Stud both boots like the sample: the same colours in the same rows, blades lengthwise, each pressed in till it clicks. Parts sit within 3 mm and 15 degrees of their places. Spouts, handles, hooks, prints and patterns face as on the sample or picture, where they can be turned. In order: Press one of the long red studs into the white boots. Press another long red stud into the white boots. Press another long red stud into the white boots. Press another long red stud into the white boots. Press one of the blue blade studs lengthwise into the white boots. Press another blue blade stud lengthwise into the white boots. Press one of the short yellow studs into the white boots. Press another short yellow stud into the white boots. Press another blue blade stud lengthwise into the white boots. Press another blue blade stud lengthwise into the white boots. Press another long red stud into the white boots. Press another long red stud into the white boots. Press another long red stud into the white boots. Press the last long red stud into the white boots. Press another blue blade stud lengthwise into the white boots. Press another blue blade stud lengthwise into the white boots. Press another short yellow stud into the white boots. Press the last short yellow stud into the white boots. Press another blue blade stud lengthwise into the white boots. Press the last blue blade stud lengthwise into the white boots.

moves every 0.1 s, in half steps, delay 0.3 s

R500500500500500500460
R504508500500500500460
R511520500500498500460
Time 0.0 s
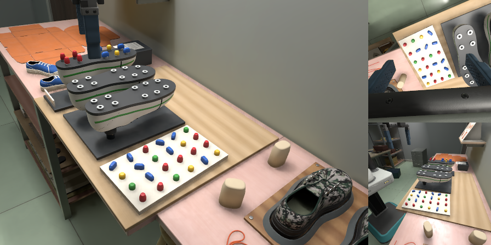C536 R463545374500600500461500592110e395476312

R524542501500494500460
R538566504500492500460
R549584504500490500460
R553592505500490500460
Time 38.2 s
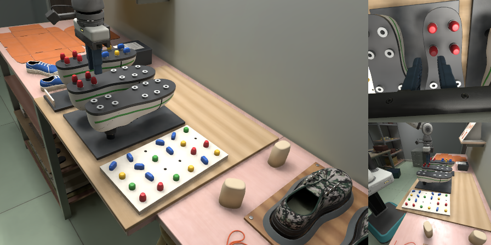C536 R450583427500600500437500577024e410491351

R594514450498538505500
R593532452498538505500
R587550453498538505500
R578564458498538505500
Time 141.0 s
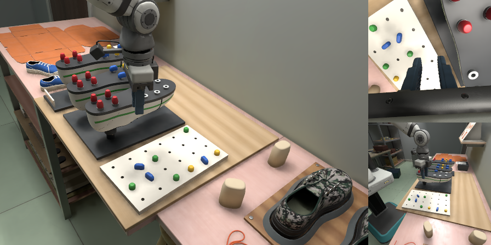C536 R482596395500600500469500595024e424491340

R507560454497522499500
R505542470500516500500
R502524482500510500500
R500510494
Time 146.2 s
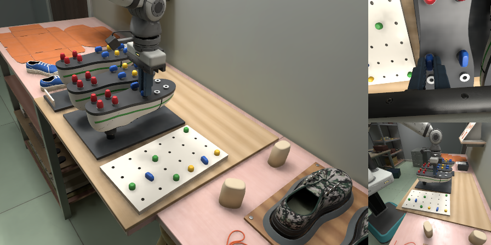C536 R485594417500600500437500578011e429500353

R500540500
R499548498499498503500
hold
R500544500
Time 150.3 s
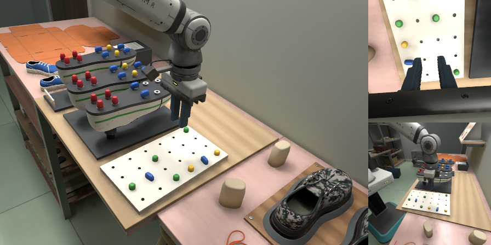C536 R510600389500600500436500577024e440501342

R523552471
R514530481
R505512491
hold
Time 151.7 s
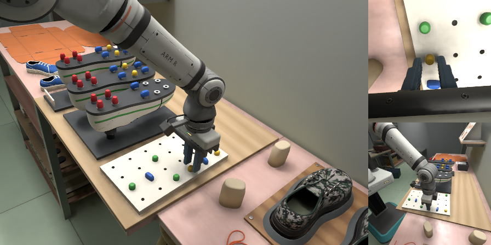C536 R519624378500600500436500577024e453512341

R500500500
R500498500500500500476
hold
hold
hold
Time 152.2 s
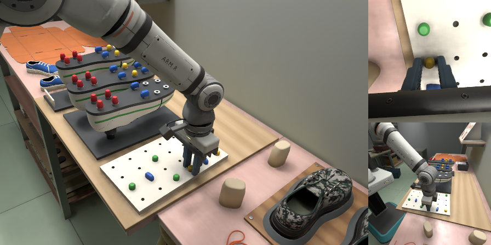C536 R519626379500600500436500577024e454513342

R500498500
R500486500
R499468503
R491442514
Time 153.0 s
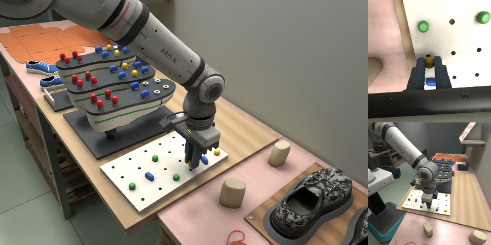C536 R518619380500600500436500577014e451511341

R454434574
R449444578
R448450581
R448458585
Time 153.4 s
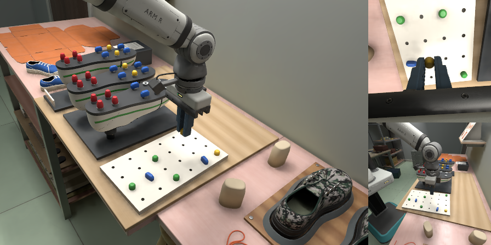C536 R511603392500600500436500577014e443504344

R447462588
R443472589
R443480589
R447490583
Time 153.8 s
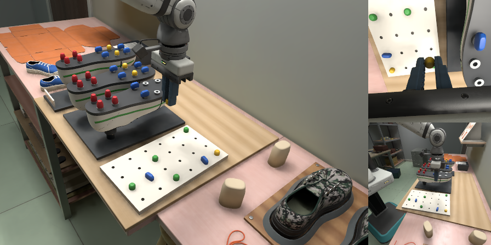C536 R500592408500600500436500577014e436503350

R453496572
R465502553
R479504534
R491502514
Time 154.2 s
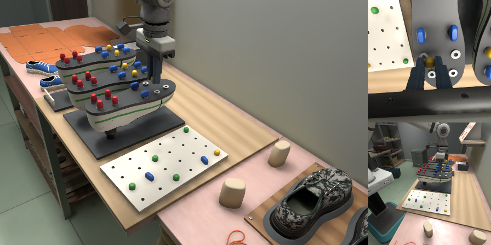C536 R488587426500600499436500577015e431505358

hold
hold
hold
hold
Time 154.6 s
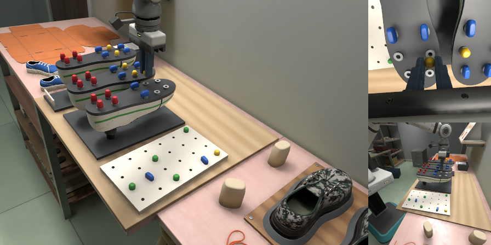C536 R483588434500600500436500577015e429508363

R500512500
R500524500
R500526500
R500518500
R499514498
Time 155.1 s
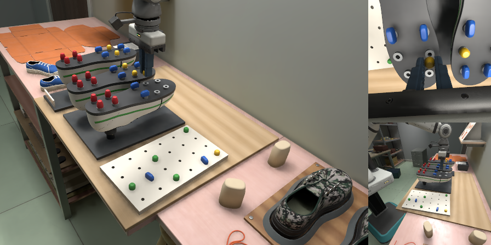C536 R483588434500600500436500577015e429508363

R499516498
R500518500
R500520500
R500524500
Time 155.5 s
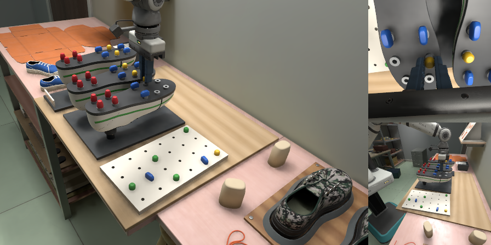C536 R483593434500600500436500577015e430509363

R500532500
R499542498
R499548498
R499548498
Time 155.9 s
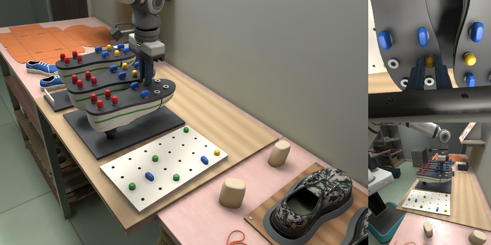C536 R483595434500600501436500577015e430510364

R499546498
R499532498
R499516498
R499504498
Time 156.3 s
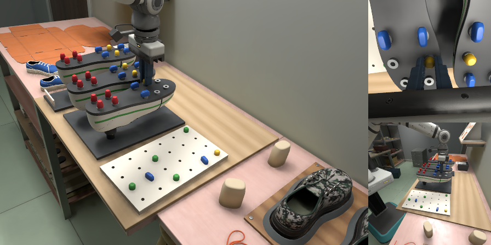C536 R483595434501600501436500577015e430510364

R499496498
R499494498
hold
hold
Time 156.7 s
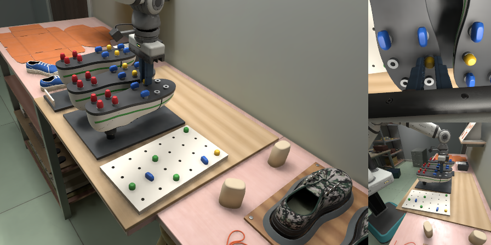C536 R483595434500600501436500577015e430509363

R499498498500500500500
hold
hold
hold
R500498500500500500500
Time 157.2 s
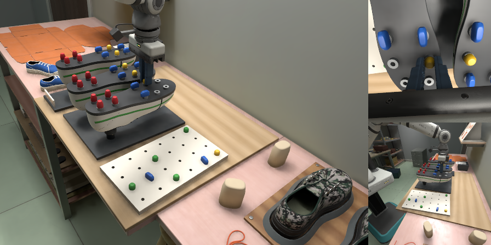C536 R483595434500600501436500577015e430509363

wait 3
R500498500500500500510
R500498500500500500509
hold
hold
R499498498
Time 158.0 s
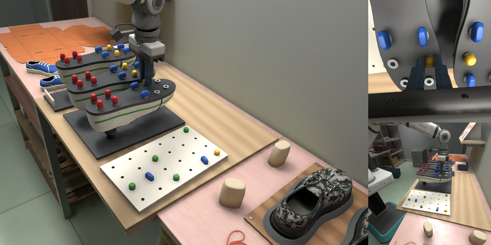C536 R483595435500600501436500577016e430509363

R500484500498500501500
R502464499
R510434494
R525416481
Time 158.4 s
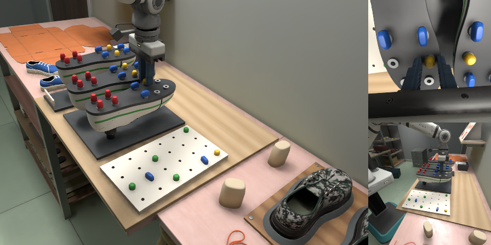C536 R483594434500600501436500577024e430509363

R549420466
R571444450
R586478440
R588508435
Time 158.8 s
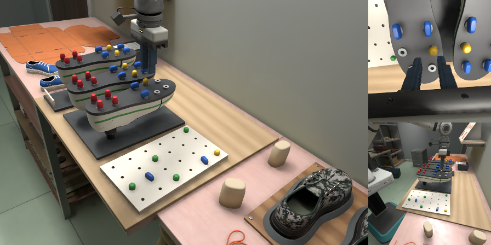C536 R487580432500600500436500577024e431507360

R586536435
R581552440
R577562444
R574570447
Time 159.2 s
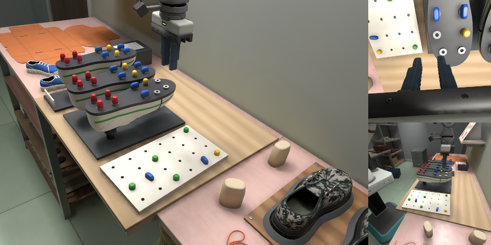C536 R502576421500600500436500577024e437508356

R568578449
R563584453
R558588456
R555588459
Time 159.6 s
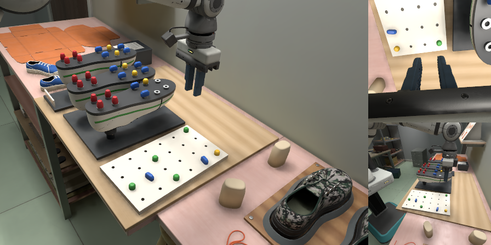C536 R518589410500600500436500577024e447515353

R548584464
R540574471
R527552481
R516532487
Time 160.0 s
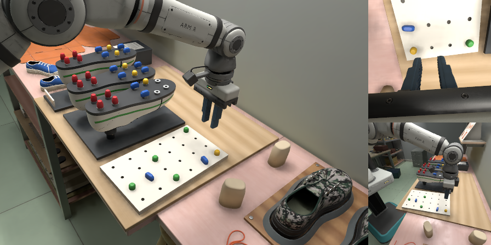C536 R531607400500600500436500577024e457525351

R507512495
hold
hold
hold
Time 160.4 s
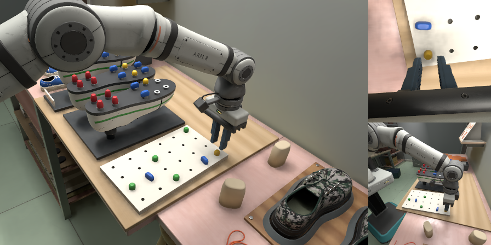C536 R538618396500600500436500577024e462532350

hold
R499520498
R499538498
R502536499
R500520500
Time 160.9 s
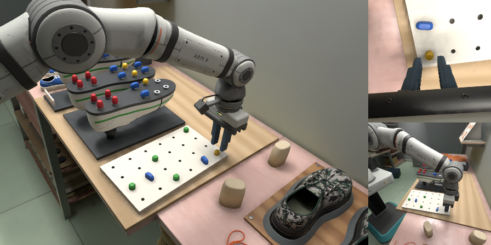C536 R538619396500600500436500577024e462533350

R500508500
hold
hold
R500498500500500500476
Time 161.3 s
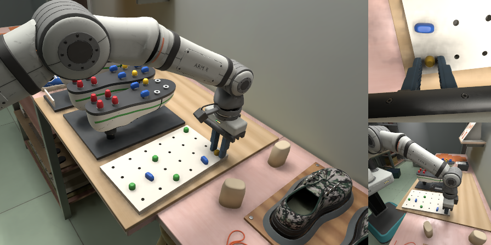C536 R538625396500600500436500577024e463535351

hold
hold
hold
hold
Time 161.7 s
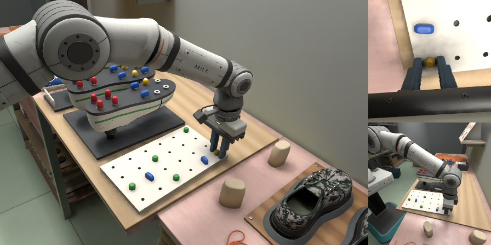C536 R538626396500600500436500577024e464536351

hold
R499496498
R499486498
R496470501
R481448512
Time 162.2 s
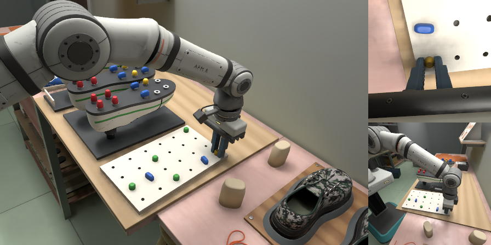C536 R538626396500600500436500577015e464536351

R462432524
R445426535
R434432539
R427440544
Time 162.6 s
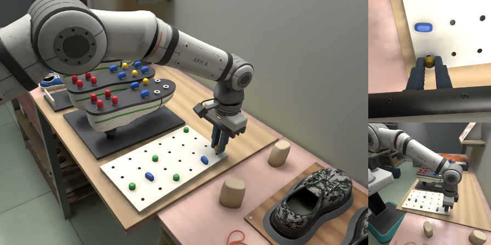C536 R537620396500600500436500577015e462532350

R425444545
R424448547
R422450548
R420452549
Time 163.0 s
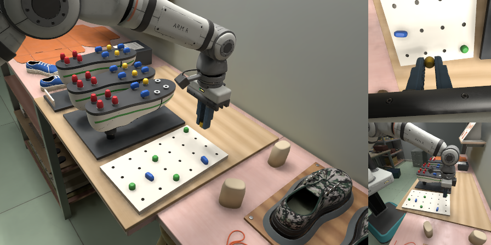C536 R524606404501600500436500577015e452520352

R422456546
R427460544
R436466539
R454476529
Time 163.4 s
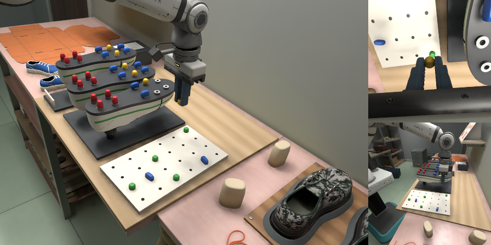C536 R507595414500600500436500577015e442511355

R471486518
R488494507
hold
R500500500
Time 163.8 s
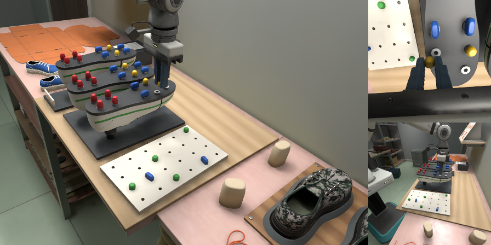C536 R494588422500600500436500577015e434506356

hold
hold
hold
R500512500
R501524502
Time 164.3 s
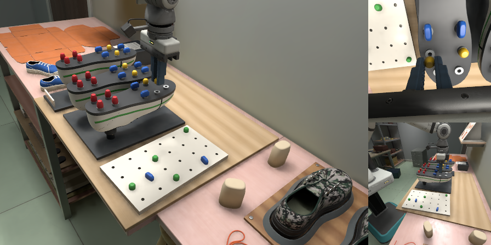C536 R492588423500600500436500577015e433506356

R501526502
R500520500
R499514498
R499514498
R500518500
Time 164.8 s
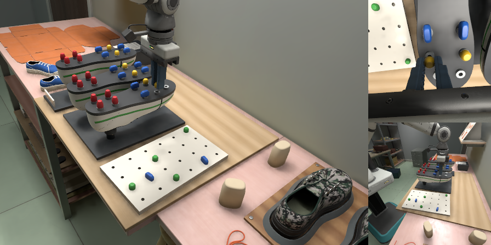C536 R493592423500600500436500577015e434507357

R500520500
R500522500
R500532500
R499540498
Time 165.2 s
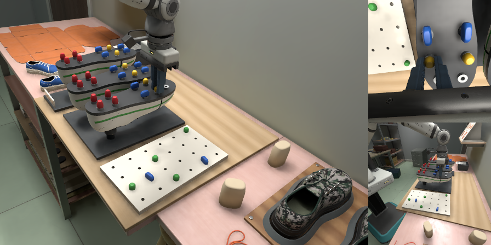C536 R493595423500600500436500577015e434507358

R499548498
hold
R499544498
R499530498
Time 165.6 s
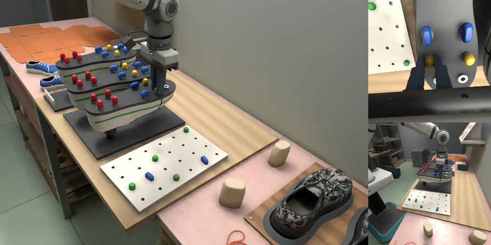C536 R493595423501600501436500577015e434507358

R499514498
R499502498
R499494498
R499492498
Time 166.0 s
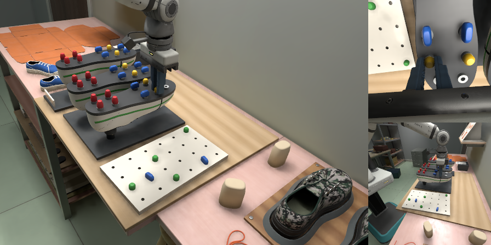C536 R493595423501600501436500577015e434508358

hold
hold
R499498498500500500500
hold
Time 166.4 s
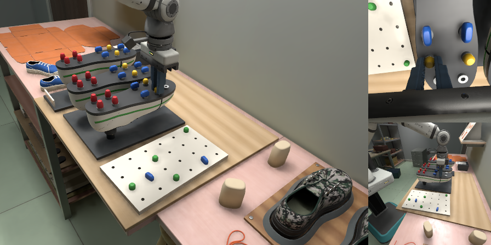C536 R493595423500600500436500577015e434507358

hold
hold
R500498500500500500500
hold
hold
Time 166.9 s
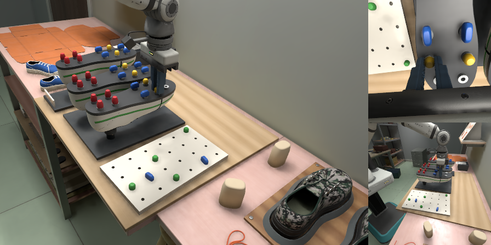C536 R493595423501600500436500577015e434507358

hold
R500498500500500500510
R500498500500500500509
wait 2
R499498498
R499484498499500503500
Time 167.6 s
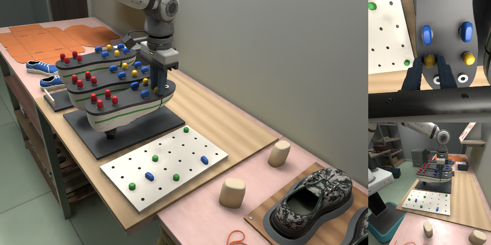C536 R493595423501600500437500577024e434507358

R500466500499496503500
R503450497500484500500
R509442490500470500500
R523446476500464500500
R534464467501462502500
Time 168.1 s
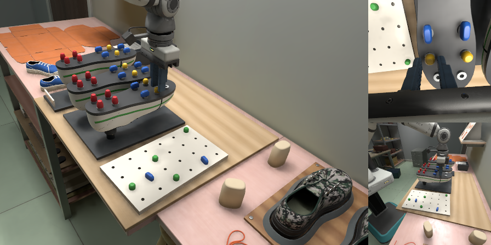C536 R493591423500600500436500577024e434507357

R543490457500460500500
R544512454500460500500
R544528454500460500500
R541538456500460500500
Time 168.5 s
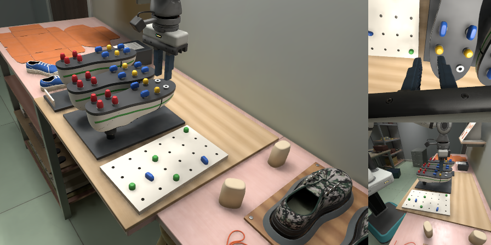C536 R497581419500600500420500559024e434504354

R539542457500460500500
R538544459500460500500
R536548462500460500500
R535548463500460500500
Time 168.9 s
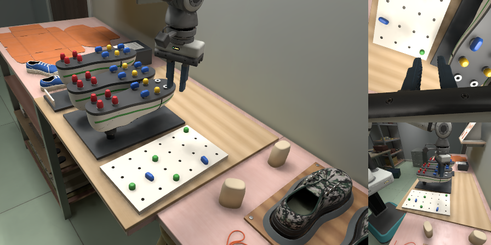C536 R506586410500600500406500534024e439505350

R533548465500460500500
R533550465500460500500
R533552465500460500500
R533552465500460500500
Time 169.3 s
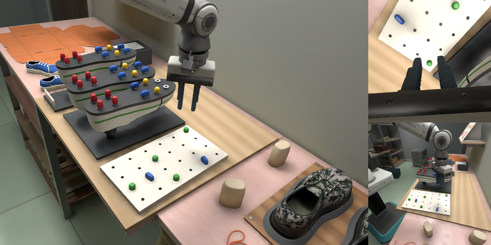C536 R515597401499600500400499501024e446510348

R532552466502460499500
R530552467500460500500
R527548470499464498500
R525542475499470498500
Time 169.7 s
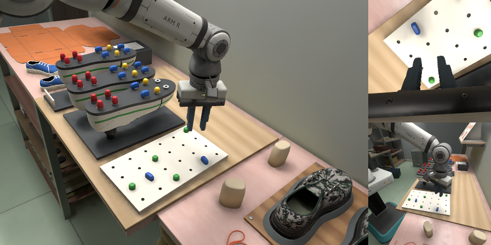C536 R521606395499600500403499476024e450513347

R517528483500478500500
R511516489500486500500
R505506496
R501502497
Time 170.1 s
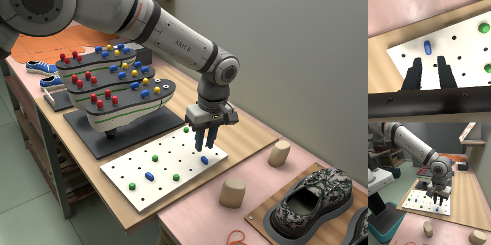C536 R527616388500600500412500452024e456518345

hold
hold
R500502500
R498518501
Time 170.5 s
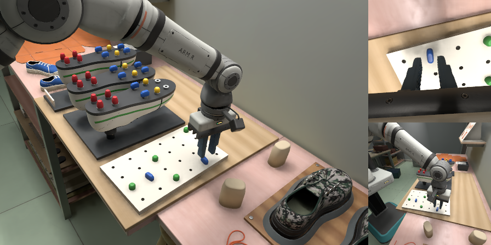C536 R529619387500600500415500447024e457520345

R498536501
R498534501
R500520500
R497508499
hold
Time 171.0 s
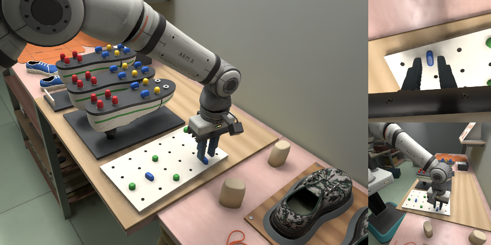C536 R528623387500600500415500447024e458521346

R500500500
R500498500500498500476
hold
R500500500500500500500
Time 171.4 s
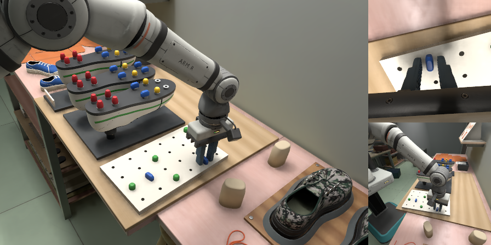C536 R528625387500600500415500447024e458523346

hold
hold
hold
R500496500
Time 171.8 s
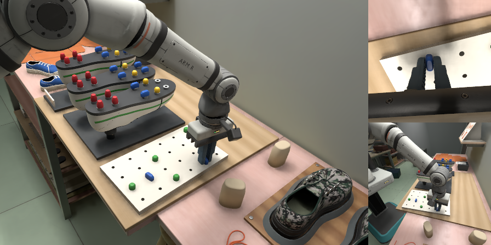C536 R528625387500600500416500446012e458523346

R500484500500502500500
R500466500500508500500
R497444503500518500500
R495428509500530500500
R491422514500536500500
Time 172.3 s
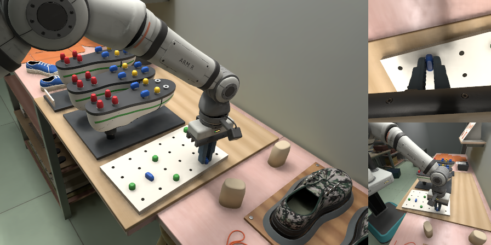C536 R528624387500600500415500447011e458522346

R487424520500538500500
R480428530500540500500
R474432538500540500500
R470438544500540500500
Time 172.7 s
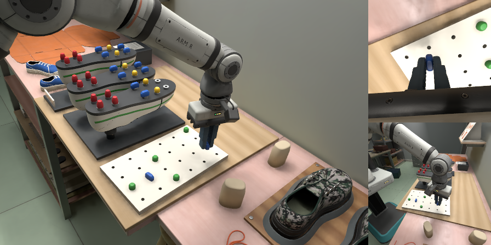C536 R527611389500600500407500464011e455517345

R467446547500538500500
R463452553500538500500
R459458559500540500500
R458468562500540500500
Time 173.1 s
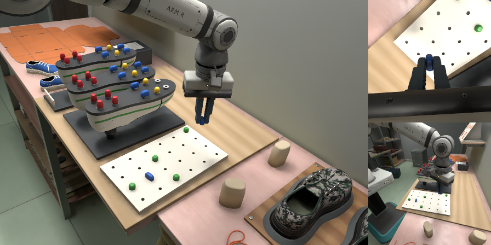C536 R522597396500600500400500492011e449512346

R457474565500540500500
R457480565500538500500
R455484565500538500500
R455490565500540500500
